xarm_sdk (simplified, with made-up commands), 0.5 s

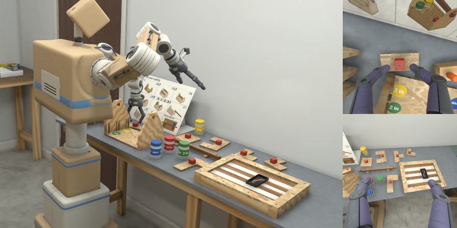R 322 -434 1280, 68 -7 -73, -4 -100 6, 126, tips 0 -74 146, 0 74 147. L 477 178 900, 9 5 -99, 42 -91 0, 44, tips 0 30 146, 0 -30 147. Base. Camera -818 -1637 1675, 62 72 -31, 77 -64 7
right.set_servo_cartesian([322.0, -434.4, 1279.9, 175.3, -42.7, 1.0])
right.set_gripper_position(850)
right.move_thumb(0.0, -74.4, 146.1)
right.move_index(0.0, 73.6, 146.7)
left.set_servo_cartesian([476.5, 177.7, 899.6, -179.8, -6.0, 24.7])
left.set_gripper_position(297)
left.move_thumb(0.0, 30.5, 145.6)
left.move_index(0.0, -30.2, 146.8)
base.move(0.0, 0.0, 0.0)

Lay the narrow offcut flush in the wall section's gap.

right.set_servo_cartesian([322.0, -434.5, 1279.9, 175.2, -42.7, 1.1])
left.set_servo_cartesian([477.9, 178.8, 879.4, -179.8, -6.2, 24.6])
left.set_gripper_position(163)
left.move_thumb(0.0, 22.3, 145.5)
left.move_index(0.0, -21.1, 145.9)
